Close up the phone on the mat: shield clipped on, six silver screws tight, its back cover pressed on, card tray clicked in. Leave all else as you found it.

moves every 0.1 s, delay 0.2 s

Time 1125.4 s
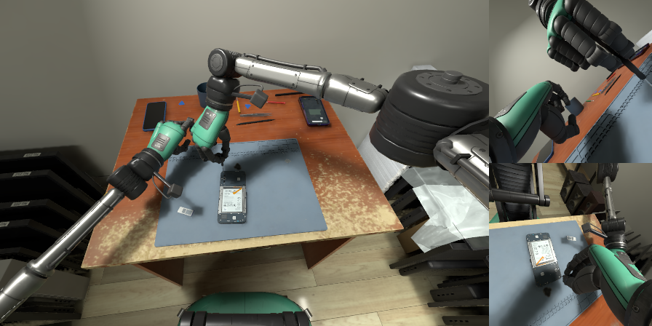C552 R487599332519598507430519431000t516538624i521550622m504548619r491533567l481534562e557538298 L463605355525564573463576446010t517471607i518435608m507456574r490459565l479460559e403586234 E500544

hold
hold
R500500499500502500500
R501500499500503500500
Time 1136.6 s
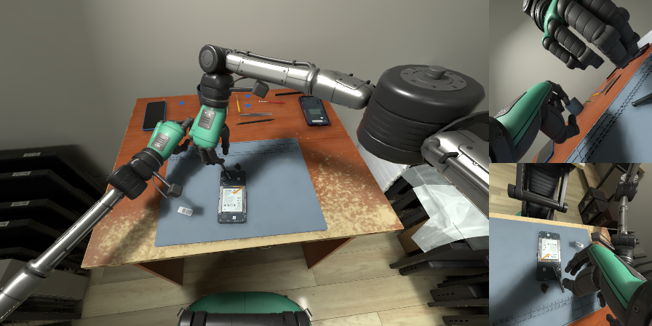C553 R488597331518598510443519420026t514526625i521567626m504567625r488559617l473563608e553536298 L463604355525564573463576446010t517471607i518435608m507456574r490459565l479460559e403586233 E500544

R515496499500547499500l499507501e549495496
R517496498499551500500i500501500e553493492
R517496497499552500500l500502500e552492489
R517495497500552500500e547488487
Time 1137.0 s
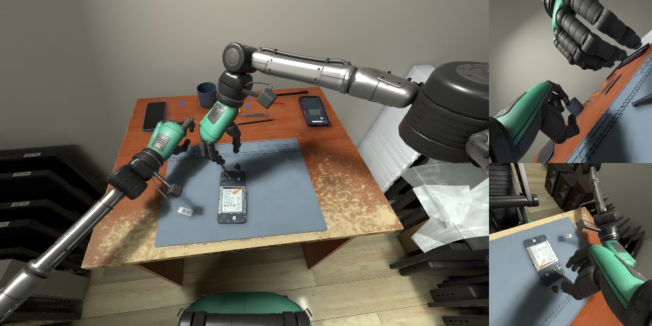C552 R494596330521598497406519471032t515524625i521570626m504570625r488570621l472573610e571535296 L463605355525564573463576446010t517471607i518435608m507456574r490459565l479460559e403586233 E500544

R517497496500552500500e542485486
R517496496499553500500e537482485
R517497494499553500500e530482486
R516496494499553500500e523483488
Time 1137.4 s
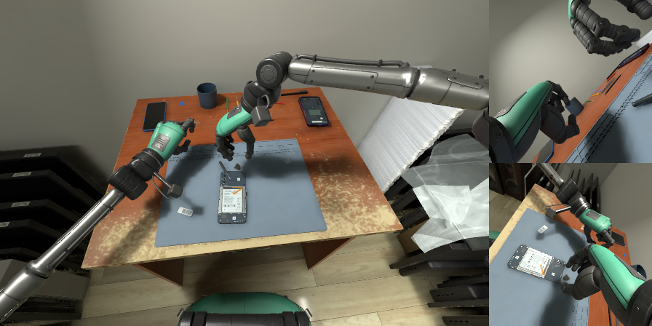C552 R500595329515598486407519532032t515524625i521570626m504570625r488570621l472573609e588529291 L463605355525564573463576446010t517471607i518435608m507456574r490459565l479460559e403586234 E500544

R516496493499552500500
R516496493499552500500
R516496493500553500500
R515496493500553499500e498495501
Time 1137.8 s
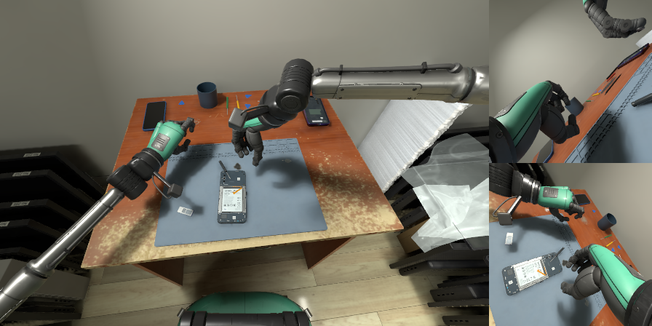C552 R506593326501598478451520585032t515524625i521570626m504570625r488570621l472573609e596523287 L463605355525564573463576446010t517471607i518435608m507456574r490459565l479460559e403586234 E500544

R515496494499550500500e495496503
R516494496499531505500
R520492499499511511500
R529488502499498518500
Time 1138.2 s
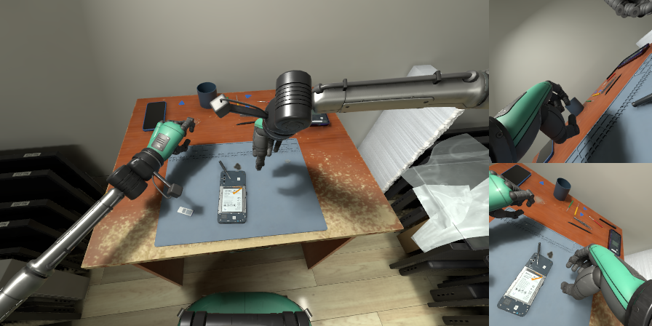C552 R511591323486597482510519598032t515524625i521570626m504570625r488570621l472573609e597523286 L463605355525564573463576446010t517471607i518435608m507456574r490459565l479460559e403586234 E500544

R536485502498494524500
R540483501499493527500
R540483501499493528500
R540483502500493528500
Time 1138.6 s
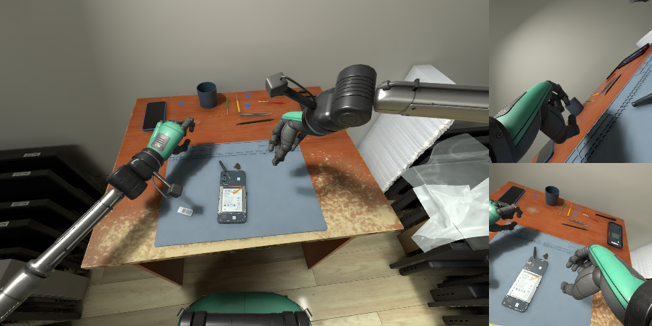C553 R525584323455587478496522597032t515524625i521570626m504570625r488570621l472573609e617526267 L463604355525564573463576446010t517471607i518435608m507456574r490459565l479460559e403586233 E500544

R539484503500494527500
R533486503500495522500
R524490502500496517500
R511494501500497510500
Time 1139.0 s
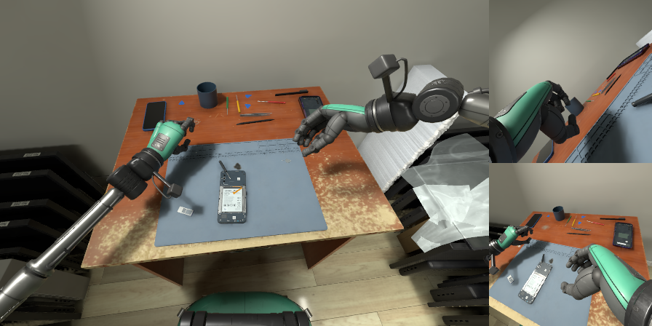C552 R537578324432569474483519597032t515524625i521570626m504570625r488570621l472573609e627529247 L463604355525564573463576446010t517471607i518435608m507456574r490459565l479460559e403586234 E500544

R503498500500499504500
hold
hold
hold
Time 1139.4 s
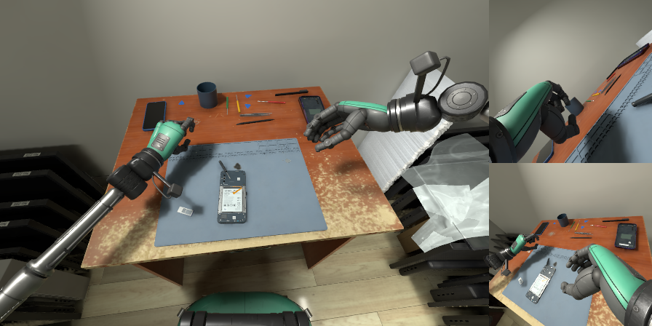C553 R540576324427563473479517596032t515524625i521570626m504570625r488570621l472573609e627530244 L463605355525564573463576446010t517471607i518435608m507456574r490459565l479460559e403586234 E500544

R500500500
hold
Rt500496501i499505501m500496498r500499500
Rt500485502i498517502m501483486r500489495l501494499
Rt500474500i495528500m501476470r501474477l505477490
Rt501470498i495529497m502481460r502471456l507468472
Rt500478497m501490467r501482457l505474459
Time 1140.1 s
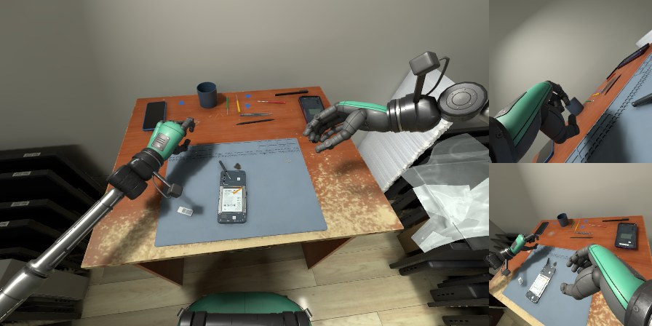C553 R540576324427563473479517596041t514515626i520581628m505558617r488563618l473569608e627530245 L463605355525564573463576446010t517471607i518435608m507456574r490459565l479460559e403586233 E500544

Rt500488497m501497483r501496471l502489466
Rt500496499m500498493r501501488l500499479
Rm500500495r500501496
R499500500501499500500t500507502i499498501r500501497l500501496
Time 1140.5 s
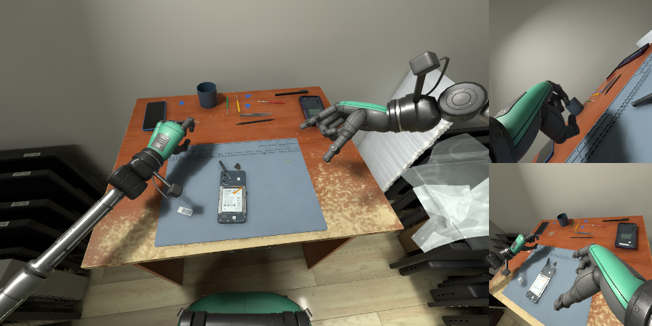C553 R540576324427563473479517596071t515489623i515605624m506543578r490539570l479538566e627530245 L463605355525564573463576446010t517471607i518435608m507456574r490459565l479460559e403586234 E500544

R496501501502496500500t500514501i499492501m500501498
R492503502503493499500t500515500i500489501
R487507504505488498500t500510497i500487499e494500519
R484509505507484498500t500508492i500487491
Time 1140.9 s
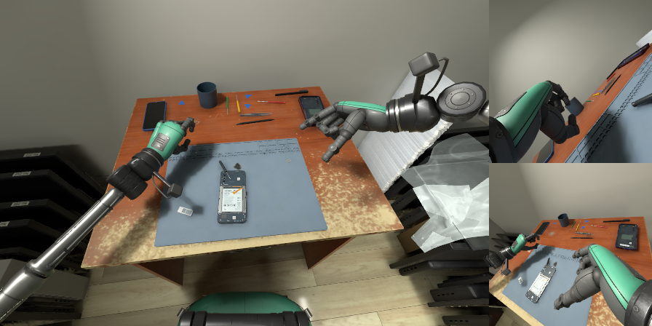C552 R539577325428563471476516596059t515498625i515599625m506544574r490540566l478539560e627530247 L463604355525564573463576446010t517471607i518435608m507456574r490459565l479460559e403586234 E500544

R482509506509482498500t501511485i501486484
R481509505509482499500t501510486i501489485
R481509505509482499500t501510490i501490491
R481509505508482498500t501510495i501490497
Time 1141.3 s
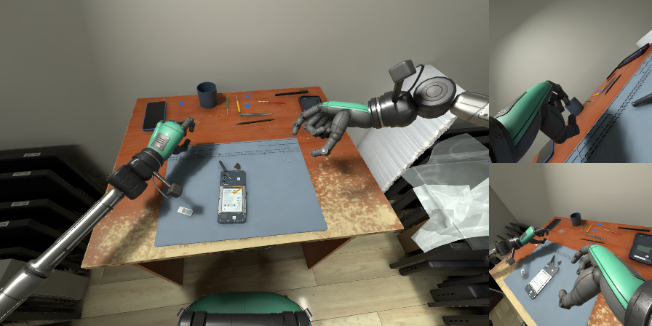C553 R533580326437568463456507589035t516512613i516580613m506544574r490540566l478539560e622532257 L463605355525564573463576446010t517471607i518435608m507456574r490459565l479460559e403586234 E500544

R481509505508483498500i501490499
R481509505509483498500t501510499i501495500
R481510504509482498500t500505500
R481509504509482498500t499497500i500498499m500500499l500500499
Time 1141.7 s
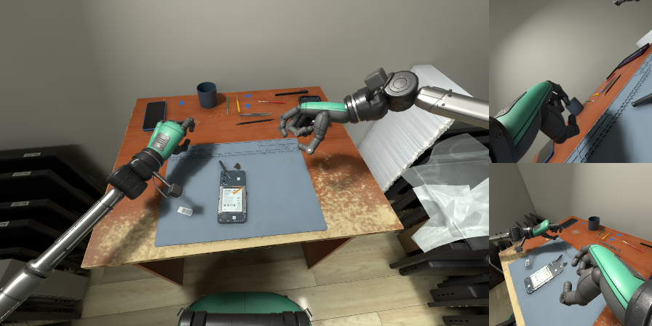C553 R526584328449574457435499576018t517523606i517568608m506544574r490540566l478539560e616536267 L463604355525564573463576446010t517471607i518435608m507456574r490459565l479460559e403586234 E500544

R481509504508482498500t500496500i500498500m501500500
R481509505508482498500t500501500i500498500m500500501l501500500e477504523
R480509505508482498500m500500501
R480509504509482498500t500504500
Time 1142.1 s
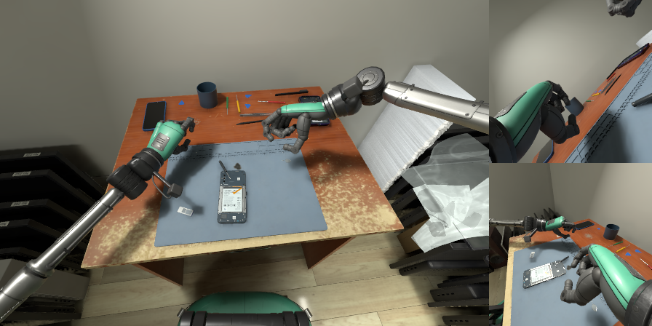C553 R519589330462581455418493556017t517523606i517566607m506544574r490540566l478539559e608539276 L463604355525564573463576446010t517471607i518435608m507456574r490459565l479460559e403586233 E500544

R481510503509483498500t500501500i500498500
R481509503509483499500t501503499i501495499m500500498r500500498l500500498
R481509503508482498500t500499500i500499500m500500499r500499500l499500500
R481509504508482498500t500501500i500501500m500500501r500500501l500500501
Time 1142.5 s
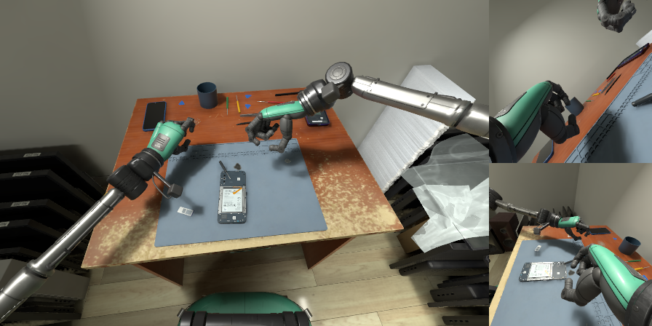C552 R512593332476587457406490533012t517528606i518565608m506543574r490540566l479539560e597541284 L463605355525564573463576446010t517471607i518435608m507456574r490459565l479460559e403586234 E500544

R481510504509482498500m500500501r500500501l500500501
R481510503509482498500e470500514
R481509502508482498500e469498513
R481509503508482498500
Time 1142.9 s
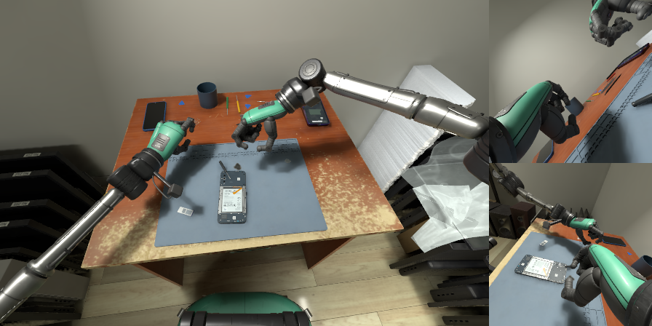C552 R505597334488592463401490507011t517529606i518565608m506543574r490540566l478539560e585543291 L463605355525564573463576446010t517471607i518435608m507456574r490459565l479460559e403586234 E500544

R481510503509482498500
R481510503509482498500
R482509503509483498500
R482509502508483499500
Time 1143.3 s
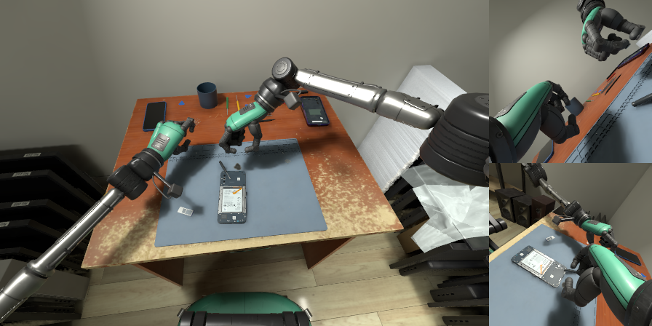C552 R497602335499596472402493481010t517529606i518565608m506543574r490540566l478539560e572543295 L463605355525564573463576446010t517471607i518435608m507456574r490459565l479460559e403586234 E500544

R484512501507486499500
R486517499505490499500
R489521498503495499500
R491522496
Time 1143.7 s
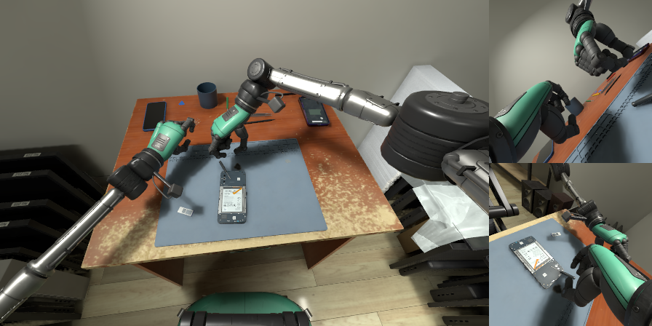C552 R491606337506598482408498460010t517529606i518565608m506543574r490540566l478539560e560544296 L463605355525564573463576446010t517471607i518435608m507456574r490459565l479460559e403586234 E500544

R494519497
R496514498e494503499
R497508498
hold
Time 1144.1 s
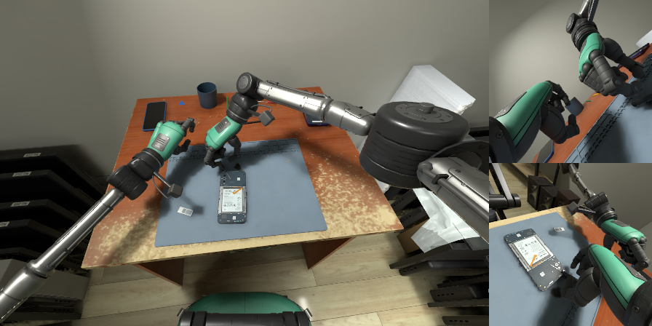C552 R488614336507598484410499457010t517529606i518565608m506543574r490540566l478539560e556548295 L463605355525564573463576446010t517471607i518435608m507456574r490459565l479460559e403586234 E500544

hold
hold
R501501500
R500502500
R500504500
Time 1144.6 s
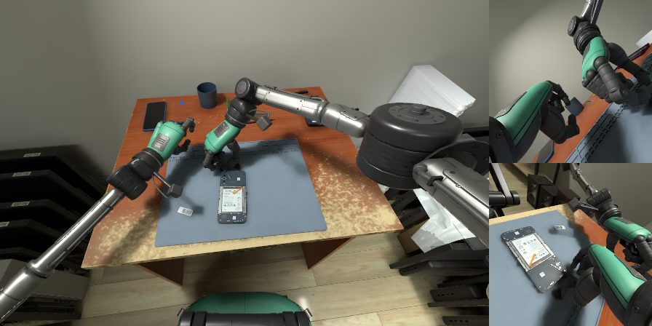C552 R487616335507598484410499457010t517529606i518565608m506543574r490540566l478539560e555548296 L463605355525564573463576446010t517471607i518435608m507456574r490459565l479460559e403586234 E500544

R500505500
R501505500
R500505500
R500504500
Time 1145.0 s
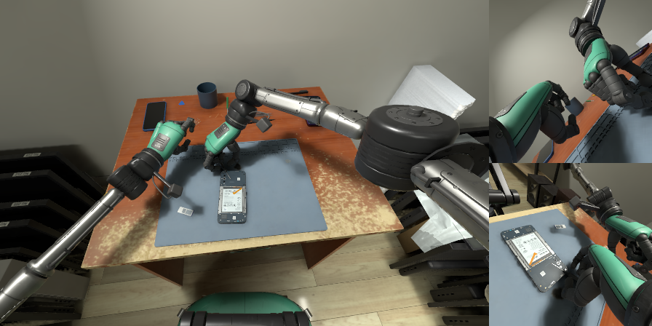C552 R487618335507598484410499457010t517529606i518565608m506543574r490540566l478539560e555549295 L463605355525564573463576446010t517471607i518435608m507456574r490459565l479460559e403586234 E500544

R500503499
hold
hold
R500500500
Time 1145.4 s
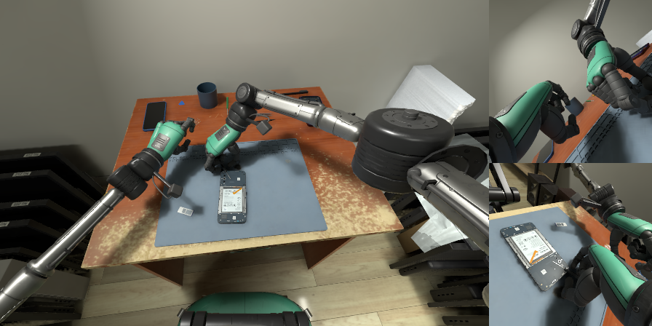C552 R487619335507598484410499457010t517529606i518565608m506543574r490540566l478539560e554549295 L463605355525564573463576446010t517471607i518435608m507456574r490459565l479460559e403586234 E500544

hold
hold
Rt500505500i500495500
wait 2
Ri500495500
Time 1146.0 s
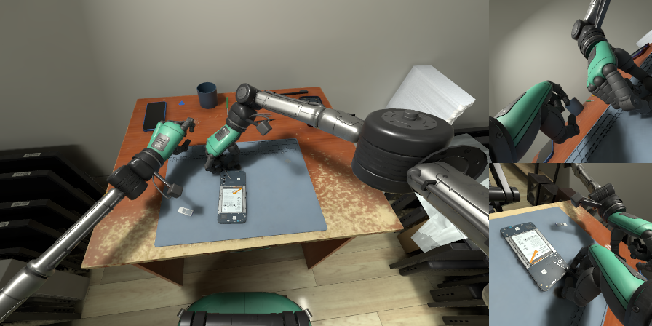C552 R487619335507598484410499457005t517533606i518561608m506543574r490540566l478539560e554549295 L463605355525564573463576446010t517471607i518435608m507456574r490459565l479460559e403586234 E500544

Rt500501500
Rt501501500i501495500
Rt501503500i501495500
Rt500503500i501495500
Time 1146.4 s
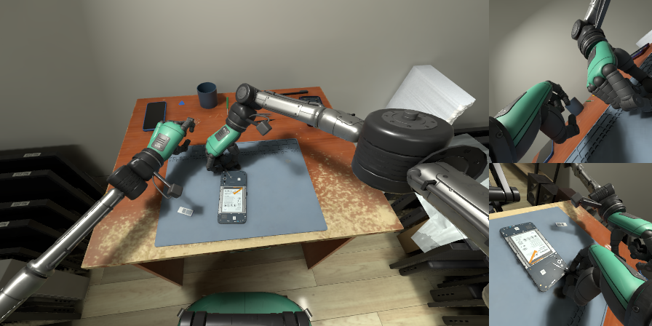C552 R487619335507598484410499457001t517535606i518557608m506543574r490540566l478539560e554549295 L463605355525564573463576446010t517471607i518435608m507456574r490459565l479460559e403586234 E500544

Rt500501500i500499499
Rt500500499i500498498
Rt500502498i500497497m500500497r500500497l501500497
Rt500501499i500498499
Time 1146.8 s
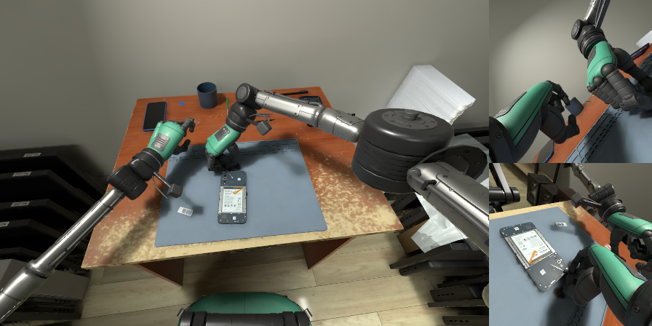C552 R487619335507598484410499457000t518535606i519555608m506543574r490540566l478539560e554549295 L463605355525564573463576446010t517471607i518435608m507456574r490459565l479460559e403586234 E500544

Rt500502499i500498499m500500497r500500497
Rm500500497r500501498l500501498
Rr500501498
Rm500500498r500501498
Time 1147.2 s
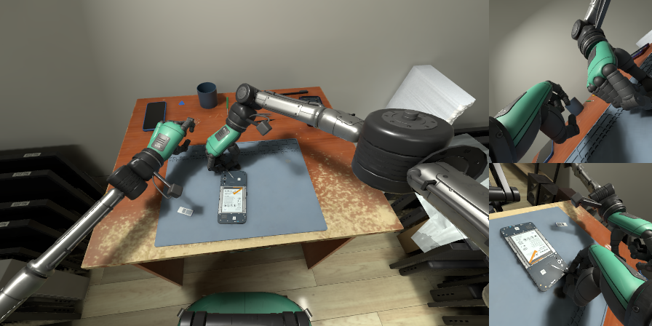C552 R487619335507598484410499457000t518535606i519554607m506544570r490541562l479540556e554549295 L463605355525564573463576446010t517471607i518435608m507456574r490459565l479460559e403586234 E500544

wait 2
R500498500
R500496500
R500494500
R500493500
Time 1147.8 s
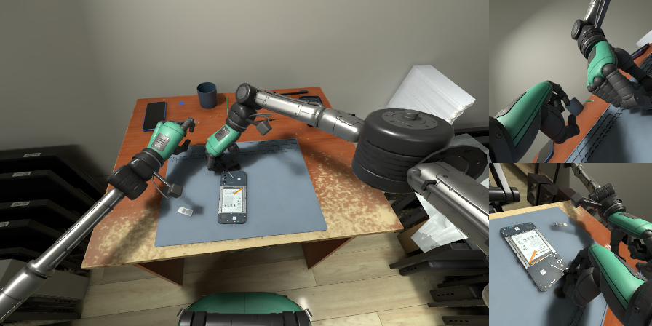C552 R487618335507598484410499457000t518535606i519554607m506544568r490541561l479540555e554549295 L463605355525564573463576446010t517471607i518435608m507456574r490459565l479460559e403586234 E500544

R500492500
R500492500
R500492500
R500493500
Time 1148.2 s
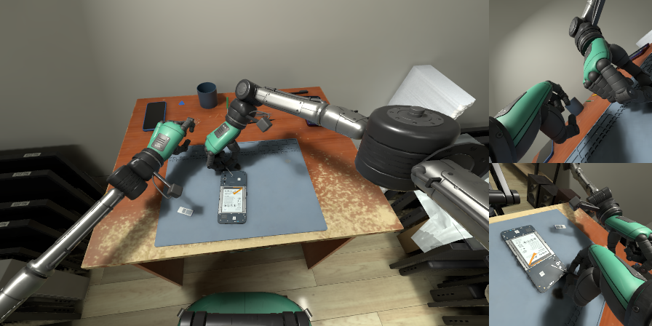C552 R487616335507598484410499457000t518535606i519554607m506544568r490541561l479540555e555548295 L463605355525564573463576446010t517471607i518435608m507456574r490459565l479460559e403586234 E500544

R500494500
R501496499
R500497499
hold
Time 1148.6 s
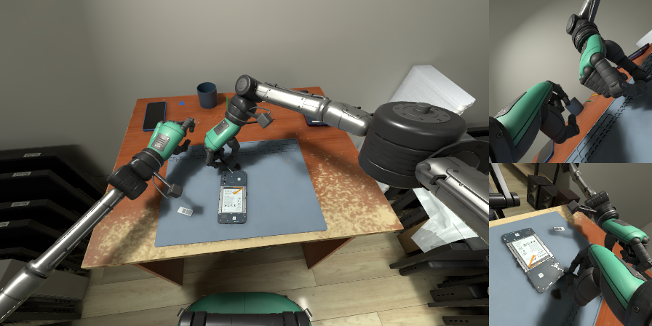C552 R487614335507598484410499457000t518535606i519554607m506544568r490541561l479540555e556547296 L463605355525564573463576446010t517471607i518435608m507456574r490459565l479460559e403586234 E500544

hold
R500500500
hold
R501500500500502500500
R502499501500506500500
R504499501501511499500
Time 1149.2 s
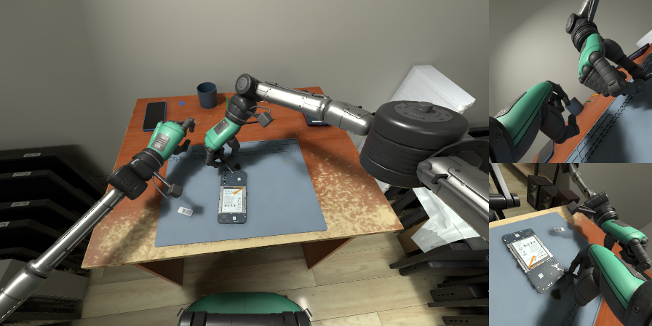C552 R487613335507598484409499458000t518535606i519554607m506544568r490541561l479540555e557547296 L463605355525564573463576446010t517471607i518435608m507456574r490459565l479460559e403586234 E500544

R505500502501516499500
R506500502501519499500e529495498
R506500503501521499500
R506499503502521499500
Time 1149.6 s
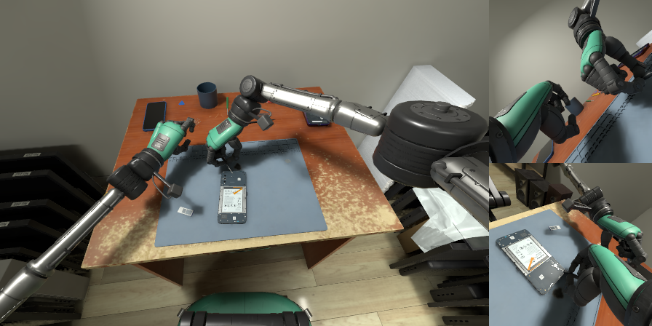C552 R489613336505599484403501477000t518535606i519554607m506544568r490541561l479540555e566546295 L463605355525564573463576446010t517471607i518435608m507456574r490459565l479460559e403586234 E500544

R506500502502521499500
R506499502501521499500
R505499502501521499500
R505499503501520499500e517486497
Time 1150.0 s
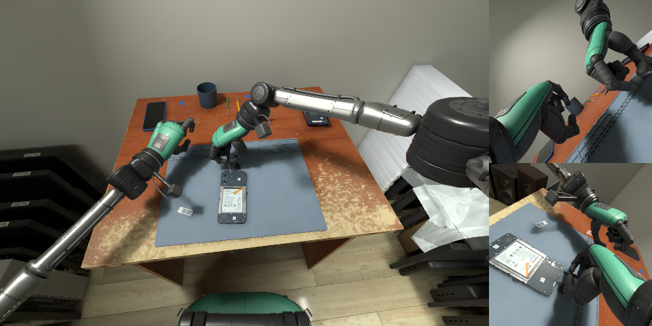C552 R491613337502599485400503502000t518535606i519554607m506544568r490541561l479540555e576544294 L463605355525564573463576446010t517471607i518435608m507456574r490459565l479460559e403586234 E500544

R505500502502520499500
R506499502502520499500
R506500501501521499500
R505500502501521499500
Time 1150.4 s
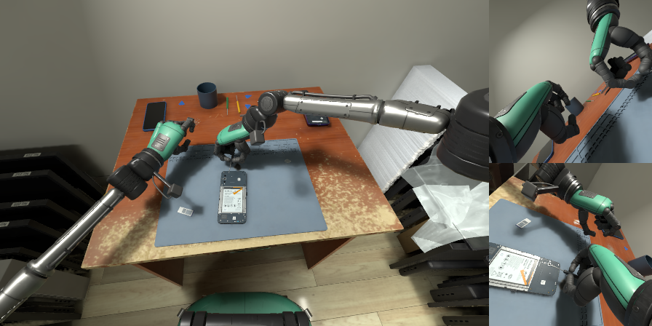C552 R493613338499599487406504534000t518535606i519554607m506544568r490541561l479540555e582538293 L463605355525564573463576446010t517471607i518435608m507456574r490459565l479460559e403586234 E500544

R505500502501521499500t501503499i500498500m500500499r500500499l500500499
R505499502501521499500t501504498i500497499m500501498
R505499502501521499500t501503498r500501498l500500499e501484501
R505499502501521499500l500501499
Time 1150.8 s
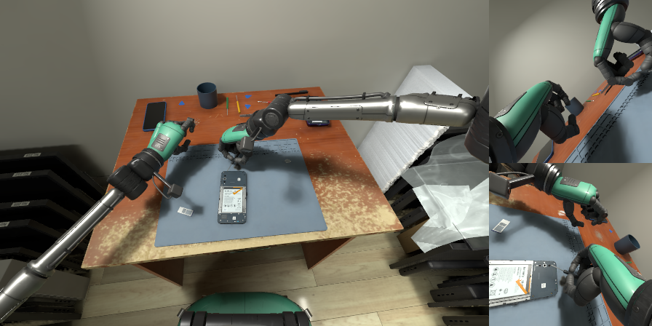C552 R495614339497599489420504560000t518536606i519555608m507544568r490541560l478540555e584532293 L463605355525564573463576446010t517471607i518435608m507456574r490459565l479460559e403586234 E500544

R505500502501521499500t500501499i500498499
R506500502502521499500m500499501r500500501l501500500
R506500502502521499500
R505500502501521499500t500502500
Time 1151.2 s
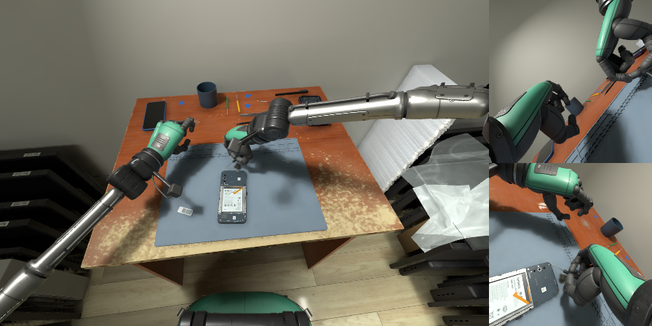C553 R497613339496600491437504578000t518536605i519554608m507544567r490542559l478541554e585529293 L463604355525564573463576446010t517471607i518435608m507456574r490459565l479460559e403585233 E500544

R505500502501521499500
R505500502501521499500
R505500502501521498500e493503502
R505500502501521498500e491502503
